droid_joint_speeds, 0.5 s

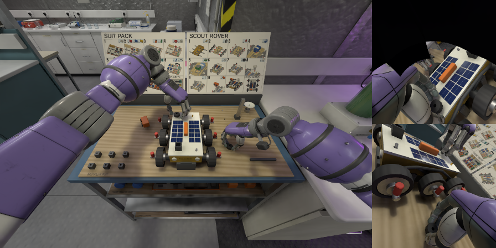R joints 58 51 -39 108 62 -64 -6, 496 -181 871, -1 -2 -100, 71 70 -2, 18, tips 16 31 125, 24 63 125, 7 64 126, -10 40 59. L joints 99 9 -51 39 88 -96 -84, 594 38 960, 1 0 -100, 35 94 1, 35, tips 15 -22 125, 23 -72 125, 7 -72 126, -10 -40 66. Torso joints 436. Base. Head 0 45. Camera 166 0 1322, 71 0 -70, 0 -100 0

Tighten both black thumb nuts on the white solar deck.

[0.21, 0.04, 0.08, 0.12, 0.21, -0.25, 0.02, 0.97, 0.000, 0.000, 0.000, 0.000, 0.000, 0.000, -0.001, -0.004, -0.001, 0.000, 0.002, -0.003, 0.00, 0.00, 0.00, 0.00, 0.00, 0.00, 0.00, 0.64, 0.000, 0.000, 0.000, 0.000, 0.000, 0.000, 0.000, 0.000, 0.000, 0.000, 0.000, 0.000, 0.000, 0.000, 0.000, 0.000, 0.00, 0.00]
